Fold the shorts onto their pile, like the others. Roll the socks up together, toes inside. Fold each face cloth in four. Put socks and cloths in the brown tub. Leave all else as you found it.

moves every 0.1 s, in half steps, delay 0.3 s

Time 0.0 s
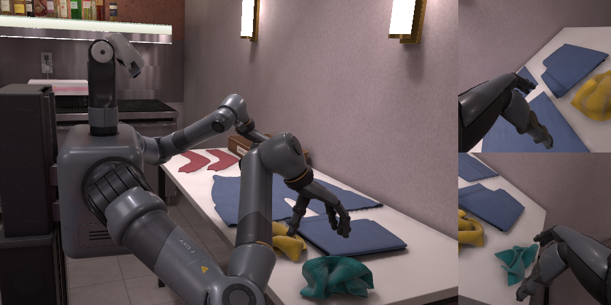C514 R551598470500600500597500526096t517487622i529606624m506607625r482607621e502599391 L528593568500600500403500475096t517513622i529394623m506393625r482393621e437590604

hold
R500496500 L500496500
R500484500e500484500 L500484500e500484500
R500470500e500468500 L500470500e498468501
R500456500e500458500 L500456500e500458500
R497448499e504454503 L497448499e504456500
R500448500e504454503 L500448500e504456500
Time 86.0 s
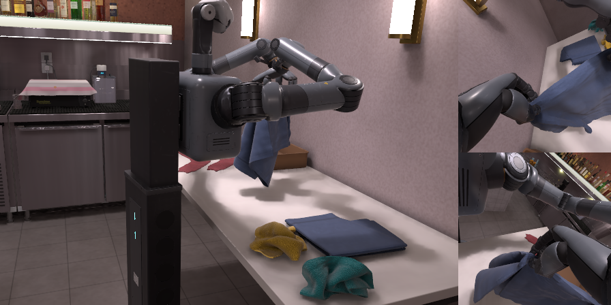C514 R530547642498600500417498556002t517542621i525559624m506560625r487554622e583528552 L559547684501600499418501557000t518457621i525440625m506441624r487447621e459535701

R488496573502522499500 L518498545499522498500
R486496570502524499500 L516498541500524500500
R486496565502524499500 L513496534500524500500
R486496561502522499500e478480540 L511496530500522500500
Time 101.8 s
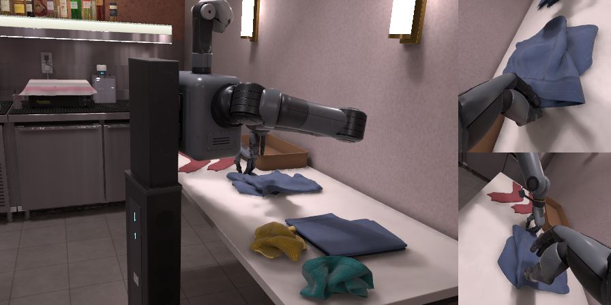C514 R527597634501600500500500600036t517521624i526573625m506573624r485573621e585549539 L520635693497599510408493539006t517465624i524443624m506442625r486441621e424539693

L517502507i500496501
L517502507
L518502509
L519504506i500496501
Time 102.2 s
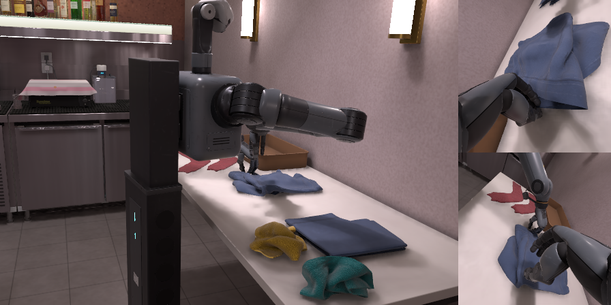C514 R527597634501600500500500600036t517521624i526573625m506573624r485573621e585549539 L524635695496599510408493539006t517465624i524443624m506442625r486441621e426543694

L517504507
L517502507
L520502508
L518504509i500496502
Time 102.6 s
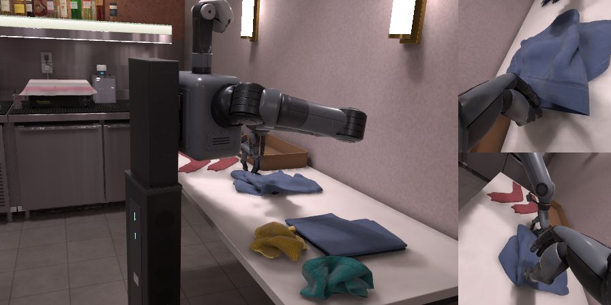C514 R527597634501600500500500600036t517521624i526573625m506573624r485573621e585549539 L528635696497599510408493539006t517465624i524442624m506442625r486441621e428546695

L511504504
hold
L501504502
Li500495501
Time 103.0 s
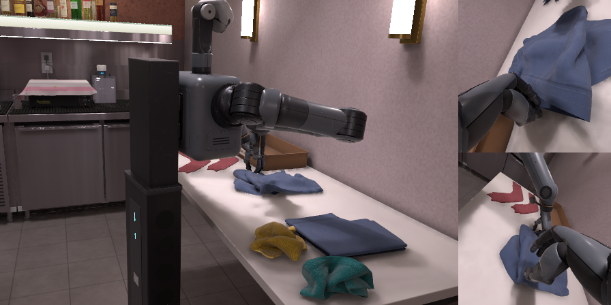C514 R527597634501600500500500600036t517521624i526573625m506573624r485573621e585549539 L531635698497599510408493539006t517465624i524442624m506442625r486441621e430549695

Li500494501
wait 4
R505520540498498501500t500503500i500497500m500497500r500497500
R507538581498496501500t500506499i500498500m500499500r501494500
R510544596500494500500t501517496i499492498m500496499
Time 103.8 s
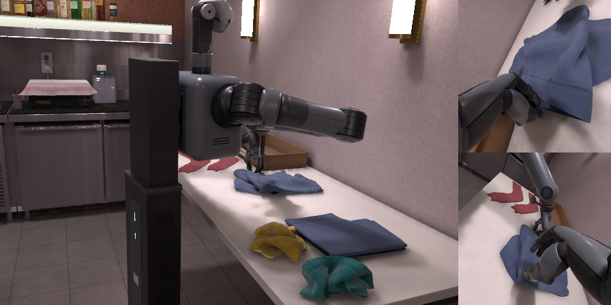C514 R527597634501600500500500600036t517521624i526573625m506573624r485573621e585549539 L532635698497599510408493539006t517465624i524442625m506442625r486441621e431550695

R509542589t500505500i500496500m500496500r500497500e481514565
R506542580503496501500i500496500m500496500r500496500
R506540571503496501500t499497502m500496501r500495500
R506540562501496502500t500501500i500497500m500496500
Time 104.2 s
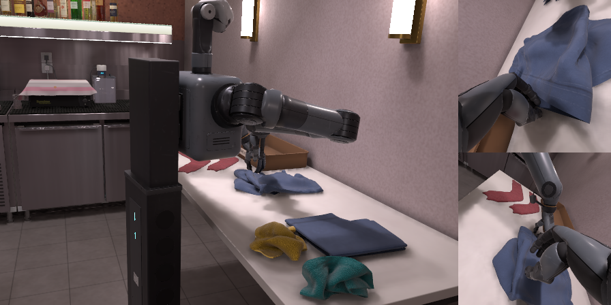C514 R528603648500600499497501600027t517527623i526570624m506571624r486568621e582552550 L532635698497599510408493539007t517465624i525441625m506442625r486441621e431550695

R507538555501496502500t500504500i500496500m500495500r500495500 Li500497501
R505538542t500505500m500495500r500496500
R503538532502498499500i500496500m500495500
R503536523t500503500i500496500m500496500
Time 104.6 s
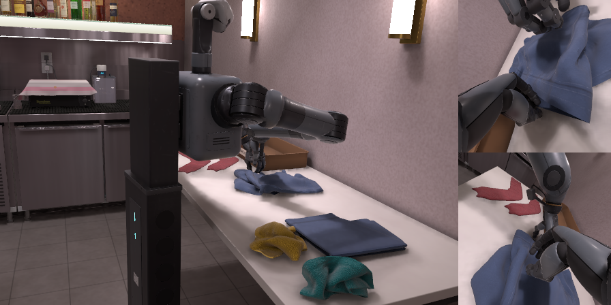C514 R529611662500600499495501600022t517529624i525566624m506567625r486564621e578555561 L532634698497599510408493539007t517465624i525441625m506442625r486441621e431550695

R504534521t501508498i500496499m500498499
R500532518t500501500i500499500m500499500
R501532515t500505499i500498500m500498500 Li500497500
R501532511t501509497i500495499m500497499
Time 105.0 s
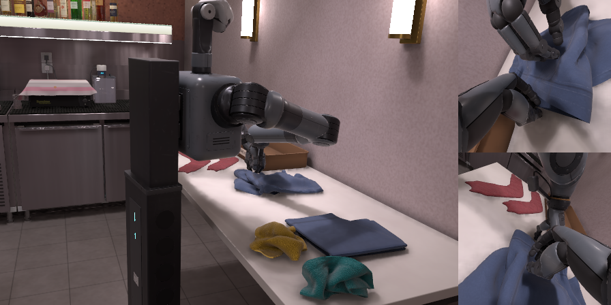C514 R530620671500600499493501600011t517534624i525561624m506560625r486560621e574559567 L532634698497599510408493539007t517465624i525441625m506442625r486441621e431550695

R501528506t500498500i500500501m500500501e492508506
R499518503m500501500 Li500498501
R501506502t499492502i500503501
Rm500501500
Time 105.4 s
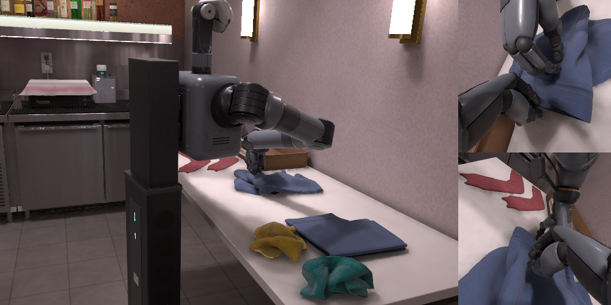C514 R530627674500600500493500600002t517539622i524558624m506558624r486560621e571563569 L532635698497599510408493539007t517465624i525441624m506442625r486441621e431550695

Li500498501
hold
Li500498501
R500502500
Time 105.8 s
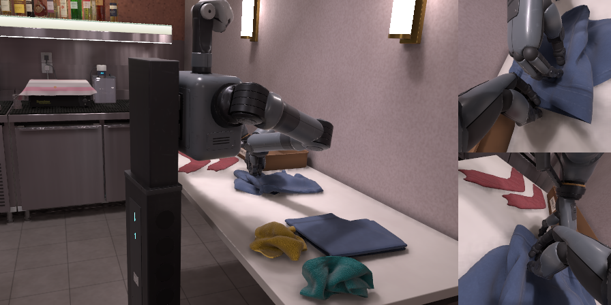C514 R530629674500600500492500600008t517535623i525559625m506559624r486560621e570563570 L532635698497599510408493539007t517465624i525441625m506442625r486441621e431550695

R500504500 Li500498501
R500504500
R500504500
R500504500
R501504502 Li500498500
R501504502
